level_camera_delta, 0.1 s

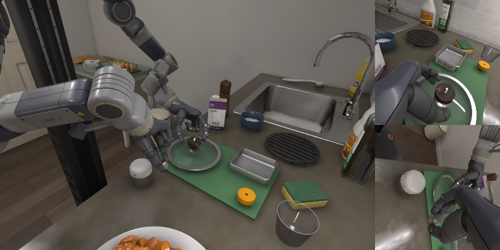R -59 348 397, 39 91 -14, -6 18 98, 19, tips 16 28 124, 24 62 125, 6 62 125, -10 43 56, -22 42 51. L 25 392 571, 13 69 -71, -98 0 -19, 59, tips 15 -9 124, 23 -83 125, 6 -84 125, -10 -41 66, -22 -39 59. Base. Camera 461, 1 52 86, 100 -2 0

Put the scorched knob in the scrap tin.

R500500500500500500485t499510497i499497499m500493497r500499500l500500500 L502501490500500499492t500497500i500505500m500505500r500500500l500500500
